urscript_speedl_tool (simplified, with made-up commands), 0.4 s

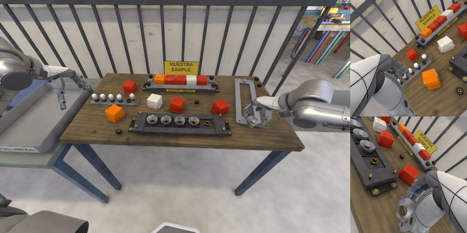R 348 469 426, 1 100 0, -46 1 89, 45, tips 13 19 134, 25 80 135, 7 81 135, -11 46 60. L -379 339 431, 0 100 0, -18 0 -98, 104, tips 9 10 133, 25 -112 135, 7 -113 135, -11 -113 131. Base. Head 11 46. Camera 1407, 0 72 69, 100 0 0

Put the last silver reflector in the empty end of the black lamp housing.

right: speedl(in_tool([0.180, 0.135, -0.004, 0.00, 0.00, 0.00]), a=5)
right: rq_move(181)
right: set_thumb([0.000, 0.000, 0.000])
right: set_index([0.000, 0.000, 0.000])
right: set_middle([0.000, 0.000, 0.000])
right: set_ring([0.000, 0.000, 0.000])
left: speedl(in_tool([-0.001, 0.000, 0.001, 0.00, 0.00, 0.00]), a=5)
left: rq_move(0)
left: set_thumb([0.000, 0.000, 0.000])
left: set_index([0.000, 0.000, 0.000])
left: set_middle([0.000, 0.000, 0.000])
left: set_ring([0.000, 0.000, 0.000])
set_base([0.000, 0.000, 0.000])
set_head([0.00, 0.00])
